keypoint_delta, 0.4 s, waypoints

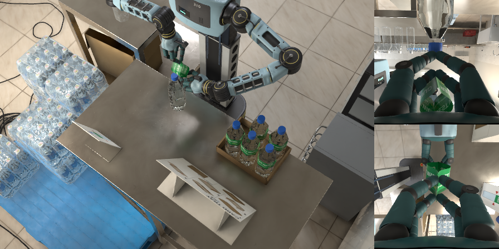R -115 1419 1075, 16 98 -12, -60 0 -80, 0, tips 18 -4 133, 19 11 133, -19 7 133, -19 -9 132. L -94 1548 1054, -74 38 56, -60 1 -80, 0, tips 19 5 131, 19 -7 132, -19 -8 131, -19 5 131. Base. Camera 1840, -4 88 47, 100 5 0

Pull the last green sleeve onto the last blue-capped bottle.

R503525495501500500501500500t500507497i500491497m500492497r500507498 L501500501500499501500499501t500496499i500507498m500503498r500496499 B500500500
